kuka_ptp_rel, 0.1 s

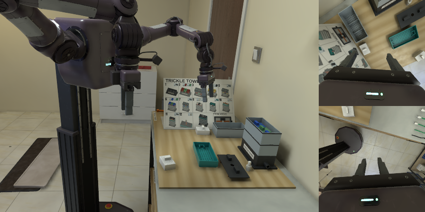R joints 149 56 -133 126 -81 30 100, 383 -258 337, 0 -1 -100, 77 -64 0, 34. L joints 129 68 -132 113 -71 3 131, 468 335 234, 19 -1 -98, -3 -100 0, 91. Torso joints 853. Base. Camera 765 -803 584, -42 84 -34, 88 46 5

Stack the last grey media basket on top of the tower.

R: PTP_REL {A1 -0.10, A2 0.02, A3 -0.05, A4 0.03, A5 0.09, A6 -0.12, A7 0.03}
L: PTP_REL {A1 -6.14, A2 0.13, A3 3.41, A4 -3.09, A5 2.13, A6 -3.72, A7 2.43}
L: GRIP(103.5)
